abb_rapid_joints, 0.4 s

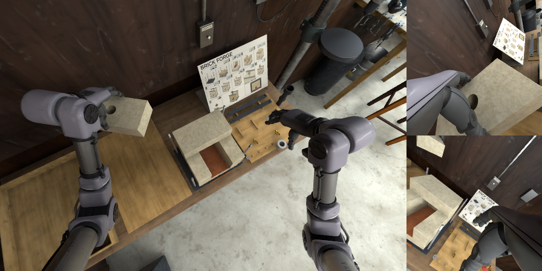R joints 9 20 132 37 -100 -7, 449 -270 361, 0 0 -100, 86 50 0, 96, tips 15 -12 123, 26 104 125, 5 107 125, -16 106 122, -40 102 103. L joints 22 14 120 18 -106 -2, 513 314 396, -2 5 -100, -98 17 3, 96, tips 15 9 123, 27 -116 118, 5 -115 120, -17 -115 118, -41 -106 101. Torso joints 786. Base. Head 0 68. Camera 216 0 934, 37 0 -93, 0 -100 0
T_ROB_R: MoveAbsJ [8.7,20.2,131.5,36.6,-100.0,-7.4], vmax, fine, tool0;
T_ROB_R: g_MoveTo 96.0;
T_ROB_R: Set_thumb [15.2,-12.0,122.7];
T_ROB_R: Set_index [25.8,104.1,124.9];
T_ROB_R: Set_middle [5.0,106.6,125.3];
T_ROB_R: Set_ring [-16.1,105.9,121.8];
T_ROB_R: Set_little [-39.7,102.0,103.2];
T_ROB_L: MoveAbsJ [21.9,13.9,120.5,17.7,-105.6,-1.5], vmax, fine, tool0;
T_ROB_L: g_MoveTo 96.0;
T_ROB_L: Set_thumb [15.2,9.0,123.0];
T_ROB_L: Set_index [27.1,-115.6,117.6];
T_ROB_L: Set_middle [5.0,-115.0,120.4];
T_ROB_L: Set_ring [-17.0,-115.0,117.5];
T_ROB_L: Set_little [-40.6,-105.9,100.8];
Set_torso [786.3];
Set_base [0.0,0.0,0.0];
Set_head [-0.1,68.5];

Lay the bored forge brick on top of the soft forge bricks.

T_ROB_R: MoveAbsJ [8.7,20.2,131.5,36.6,-99.9,-7.4], vmax, fine, tool0;
T_ROB_R: g_MoveTo 95.8;
T_ROB_R: Set_thumb [15.1,-11.9,122.8];
T_ROB_R: Set_index [25.8,106.3,123.8];
T_ROB_R: Set_middle [5.0,107.0,125.2];
T_ROB_R: Set_ring [-15.8,105.9,121.8];
T_ROB_R: Set_little [-39.0,101.3,104.1];
T_ROB_L: MoveAbsJ [22.2,13.9,120.5,17.8,-105.9,-1.5], vmax, fine, tool0;
T_ROB_L: g_MoveTo 94.0;
T_ROB_L: Set_thumb [16.0,-25.9,126.0];
T_ROB_L: Set_index [28.1,-100.5,122.6];
T_ROB_L: Set_middle [5.0,-103.5,122.2];
T_ROB_L: Set_ring [-17.0,-106.5,120.4];
T_ROB_L: Set_little [-40.6,-107.1,99.7];
Set_base [0.0,-4.4,0.2];
